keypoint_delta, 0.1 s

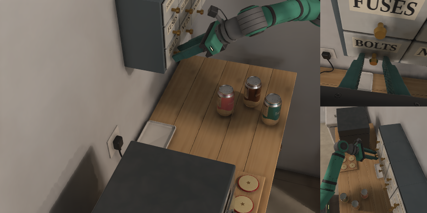R 11 863 1163, -76 58 29, 35 0 94, 40. Camera 1260, -4 69 73, 100 6 0

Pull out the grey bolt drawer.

R500500501514500536486500461
